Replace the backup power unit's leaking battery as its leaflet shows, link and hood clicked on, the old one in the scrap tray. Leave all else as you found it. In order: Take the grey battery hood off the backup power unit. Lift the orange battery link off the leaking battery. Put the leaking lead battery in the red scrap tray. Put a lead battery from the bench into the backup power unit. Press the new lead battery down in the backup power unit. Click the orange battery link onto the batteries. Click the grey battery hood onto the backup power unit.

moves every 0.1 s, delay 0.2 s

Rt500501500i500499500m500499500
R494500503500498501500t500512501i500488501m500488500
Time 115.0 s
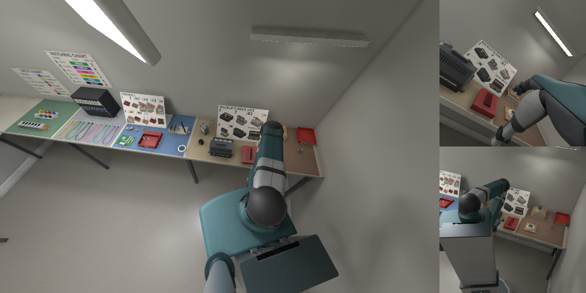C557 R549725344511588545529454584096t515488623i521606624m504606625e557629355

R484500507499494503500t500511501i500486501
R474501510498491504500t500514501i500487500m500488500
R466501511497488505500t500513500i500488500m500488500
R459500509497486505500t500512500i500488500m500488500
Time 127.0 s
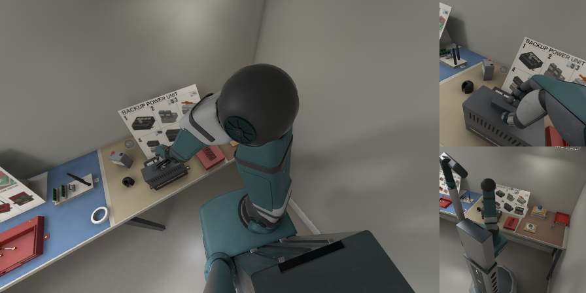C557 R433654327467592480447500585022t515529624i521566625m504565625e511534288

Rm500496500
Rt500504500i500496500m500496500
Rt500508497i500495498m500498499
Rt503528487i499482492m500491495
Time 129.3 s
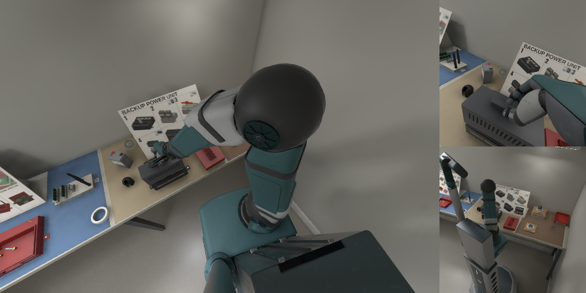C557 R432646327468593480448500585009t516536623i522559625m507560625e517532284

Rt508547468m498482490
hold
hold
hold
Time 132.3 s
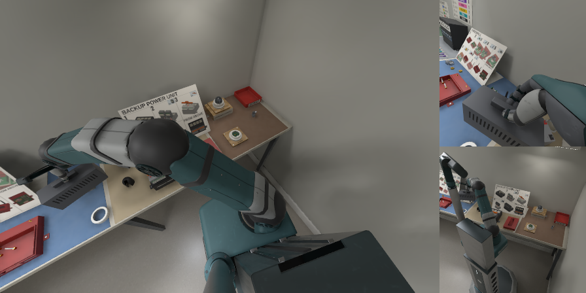C557 R352632302474592469422499563011t516534624i521560625m504560625e472557287

R494544498500500501500
R498548499
R500547500500500501500
R501538500
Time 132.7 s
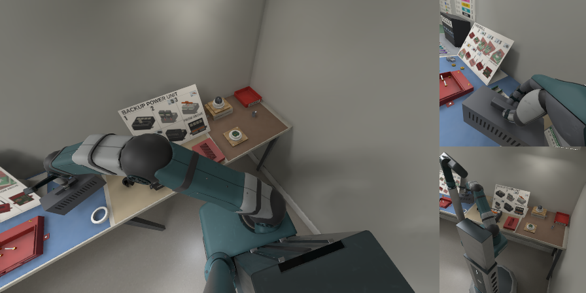C557 R345650299474591468421499562012t516534624i521560625m504560625e462569287

R501527501
R501518501
R501512500t500509498i500494498m500497499
R500506500t500503499i500498499m500499499
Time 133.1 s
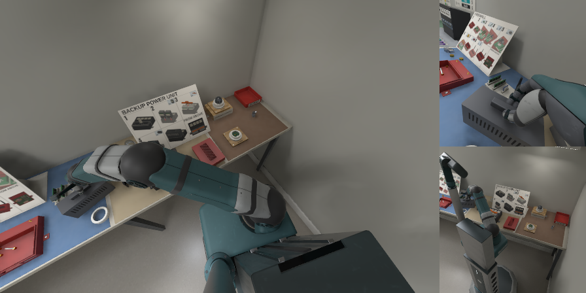C557 R345665299474591469421498562012t516534624i521560625m504560625e459575288

R500503500t500499500i500501500m500501500
Rt500497500i500503500m500504500
Rt500495500i500505500m500506500
Rt500492500i500508500m500509501
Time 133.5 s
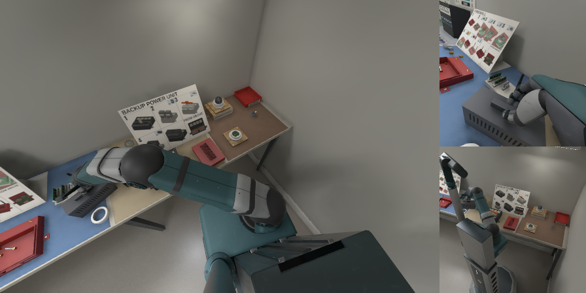C557 R345668300473591469421498562013t516533624i521561625m504561625e458577288

Rt500494500i500506500m500510501
Rm500509501
hold
Rm501504501
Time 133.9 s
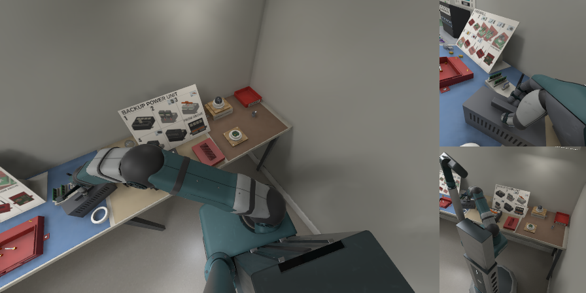C557 R345668300473591469421498562028t516526624i521568625m504568625e458577288

hold
hold
R500489500m500501501
R501477500
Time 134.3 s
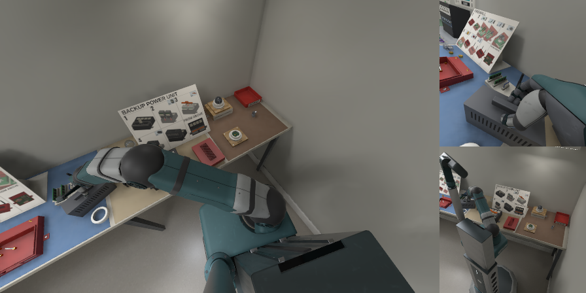C557 R345668300473591469421498562031t515524624i521569625m505572625e458577288

R503469500m499498500
R507468502m499497499
R514474505500501500500
R521481508500502499500t500502500i500498500m500496500
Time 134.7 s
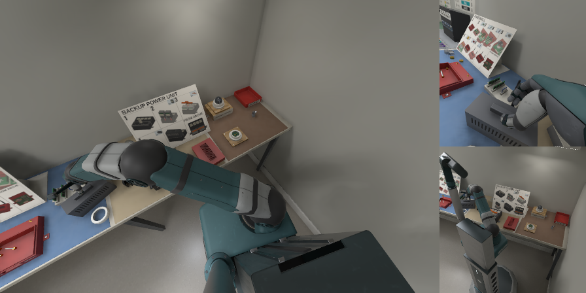C557 R346658300473591469421498562031t515524624i521569625m504572626e461572287

R531490511500502499500t500510498i500494499m500497499
R540496514500503499500t500502500i500498500m500498500
R546499515500504499500t501513497i499492498m500496499
R547500517501504499500t500497501i500502501m500501501
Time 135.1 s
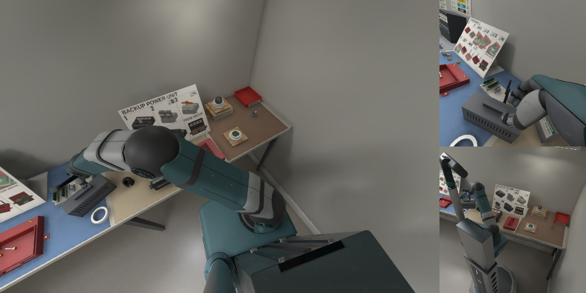C557 R357652304473591470423498564022t515529623i521566625m504568625e468561288

R548500517501504499500t500495501m500500501
R548500517500505499500
R548500517500505498500
R548500518500505498500
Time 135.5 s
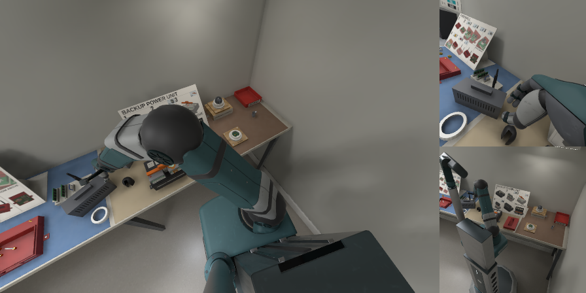C557 R380651312471592472428498570025t516527624i521567625m504567625e483548290

R548500518500505499500
R548500517500506499500
R548500517500506499500
R548500518500507498500
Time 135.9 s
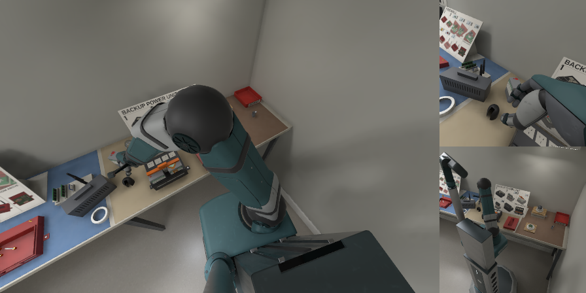C557 R401651319470592475435499576026t515526624i521567626m504567626e495541290

R547500518500507498500
R545501517501507499500
R538502515501506499500
R529505512500505499500
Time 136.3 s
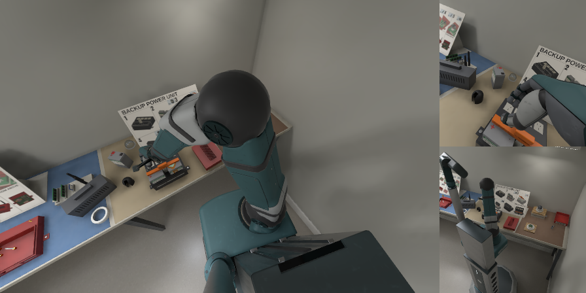C557 R419651325469592478442500581026t515526624i521567626m504567626e504537289

R518512508500504499500
R510518505t500505500i500494500m500494500
R505518503
R502514502i500494500m500494500
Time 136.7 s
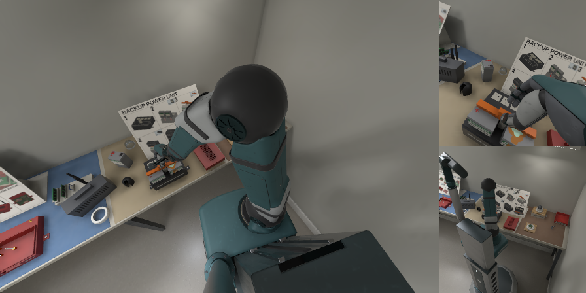C557 R430655330468593481448500585026t515526624i521567626m504567626e509535290

R501508501t500504501i500494500m500494500
Ri500495500m500495500
R500500500t499504500
Rt499506499i500499499m500499499
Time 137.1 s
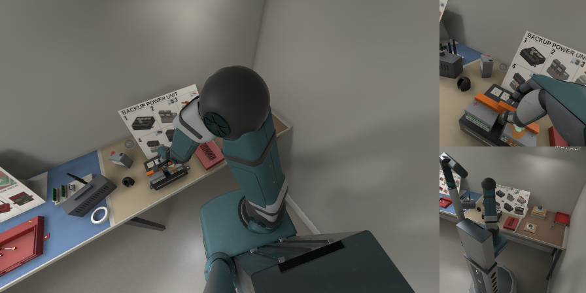C557 R431660330468593481448500585012t516532625i521559626m504559626e504537293

Rt500503499i500497499m500498499
Rt502521492i499484494m501491496
Rt505539479i498472486m501484492
Rt508550466i497464478m501479489
Rm501480489
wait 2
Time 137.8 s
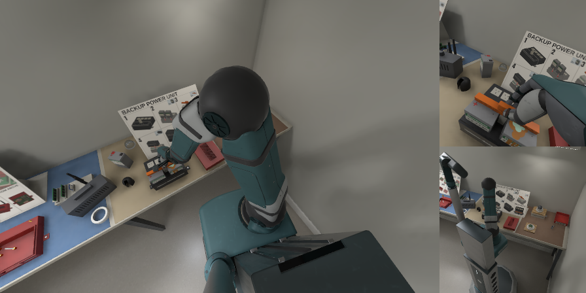C557 R431660330468593481448500585005t515537624i521556625m505557626e504537293

R500496500
R500492500
R500489500
R501488499
R500490499
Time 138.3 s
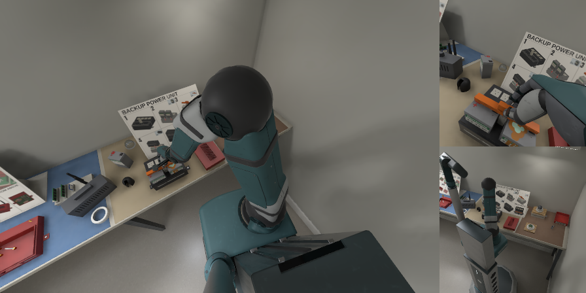C557 R431658330468593481448500585005t515537624i521556625m504557626e506536292

R499490500
R500493500
hold
hold
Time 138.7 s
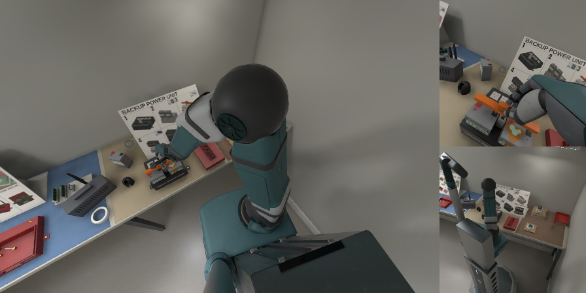C557 R431654330468593481448500585005t515537624i521556625m504557626e509535290

hold
R496495504t507544473i498468482m501482490
R491492509500501501500t506538479i498472486m500485492
R484495516500502501500t505532484i498476489m501487494
R478501522500502501500t503526489i499480491m503491495
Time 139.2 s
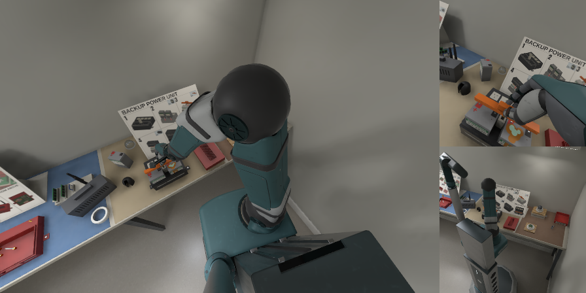C557 R430653331468593481448500585005t515537624i521557626m502556625e509535290

R477508524501502502500t502520492i499484493m503493496
R480514521501502502500t501518494i499485494m502493497
R486521516t501517494i499487495m501494497
R491526511501501501500t501516494i499488495
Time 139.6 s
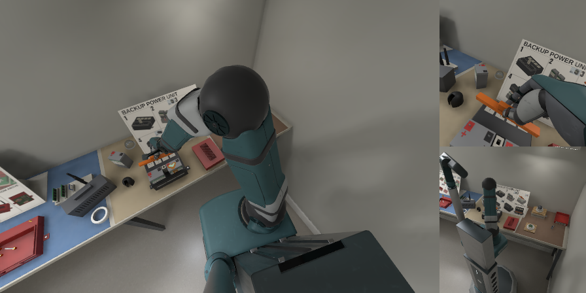C557 R422653339466592482450499587006t516536624i521557626m503556625e503538294

R495525506m501495497
R499521503t501515495m501495498
R501514501i500489496
R501510500t500511497i500492498m500496499
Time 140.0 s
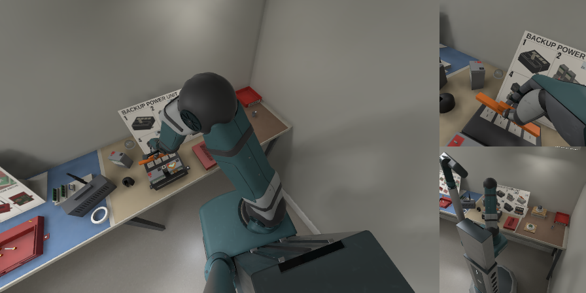C557 R417664344465592483451497587007t516535624i521557626m504556625e494545301

R500506500t500504499i500497499m500499499
R500503500t500499500i499501500m500501500
Rt500497500i499503500m500503500
Rt500495500i499505500m500505500
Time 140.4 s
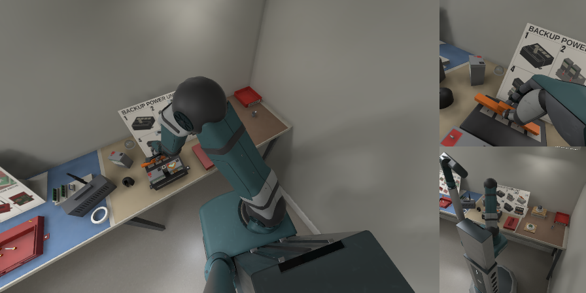C557 R417669344465592483451497587008t515534625i521557626m504557626e490548304

Rt500491499i500511499m500510499
Rt500495500i501508500m500508500
Ri501505500
Rm500501500
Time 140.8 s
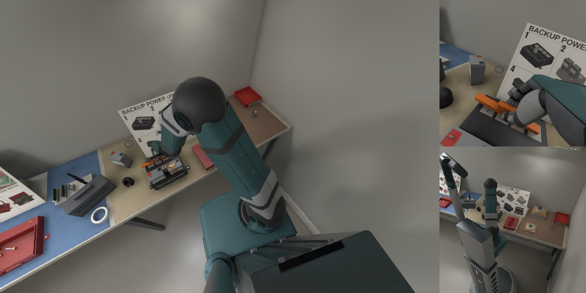C557 R417669344465592483451497587019t515529625i520562626m504563625e490548304

R500492500
R500482500t500499500i500501500m500501500
R502476499t500487500i500513500m500513500
R504476498t500483500i500517500m500518500
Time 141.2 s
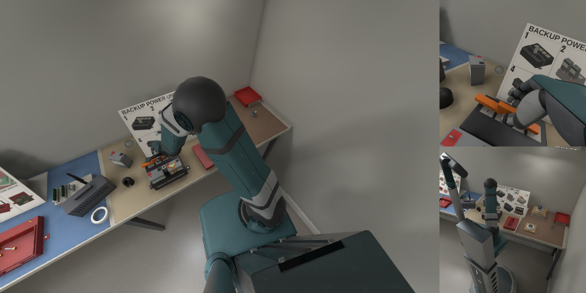C557 R417667344464592483451497587027t515526625i521567626m504567625e493546302

R512480495500500499500
R521485491500499497500
R531490486501498496500
R539496483501498495500
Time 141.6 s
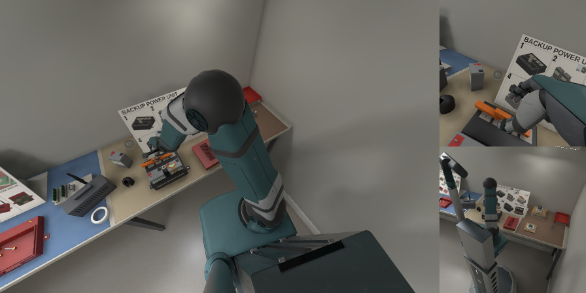C557 R421657343465592484451497587058t515510625i521583626m504584625e501540297

R539500483501498495500
R533503486501498496500
R523509490501499497500
R515516494
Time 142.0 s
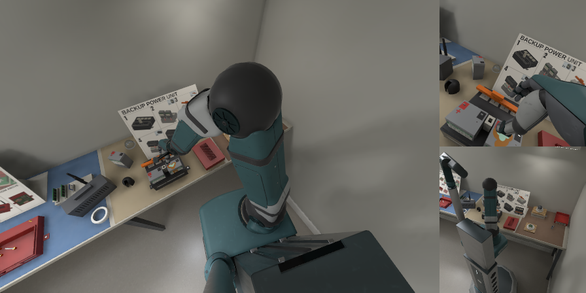C557 R435656337471594484449499586061t515509625i521584626m504585625e509536292

R507522497
R502526499500500499500t500503500i500498500m500498500
R501524500t500506500i500489500m500489500
R500518500i500490500
